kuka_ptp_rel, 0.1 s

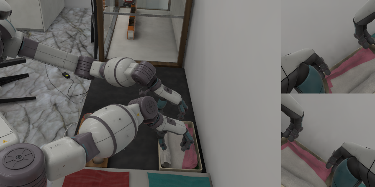R joints 120 65 -95 104 51 -59 61, 824 -385 115, 11 -3 -99, 98 -17 11, 55, tips 21 20 153, 30 96 155, 6 96 154. L joints 93 2 -55 80 25 -80 40, 869 -211 114, 11 -4 -99, -95 30 -11, 56, tips 21 -20 153, 30 -96 155, 6 -96 155. Torso joints 386. Base. Camera 483 -1104 927, 21 79 -58, 97 -22 5

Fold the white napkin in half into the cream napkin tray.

R: GRIP(55.1)
L: PTP_REL {A1 0.09, A2 0.06, A3 -0.13, A4 0.01, A5 0.10, A6 0.03, A7 0.10}
L: GRIP(55.9)
